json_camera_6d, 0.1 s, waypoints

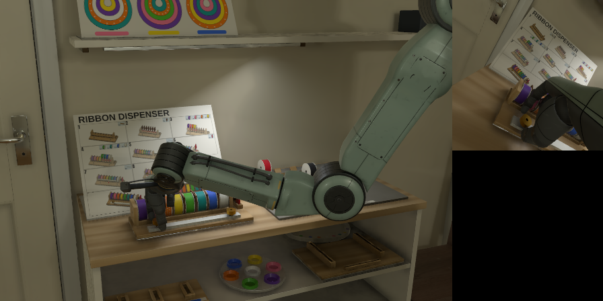R -174 173 1183, -5 88 46, -25 -46 85, 13, tips 9 34 149, 31 78 151, 8 53 84, -13 50 76. Base. Camera 542, 0 -96 -28
{"arm": {"position": [-0.174, 0.173, 1.183], "rotation": [-0.968, 0.069, -0.241, -0.245, -0.462, 0.852], "gripper": 0.013, "thumb": [0.009, 0.034, 0.149], "index": [0.031, 0.078, 0.151], "middle": [0.008, 0.053, 0.084], "ring": [-0.013, 0.050, 0.076]}, "base": [0.000, 0.000, 0.000]}

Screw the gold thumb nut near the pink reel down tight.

{"arm": {"position": [-0.174, 0.173, 1.183], "rotation": [-0.968, 0.069, -0.240, -0.245, -0.462, 0.852], "gripper": 0.001, "thumb": [0.002, 0.043, 0.148], "index": [0.038, 0.070, 0.150], "middle": [0.008, 0.053, 0.084], "ring": [-0.013, 0.050, 0.076]}, "base": [0.000, 0.000, -0.001]}
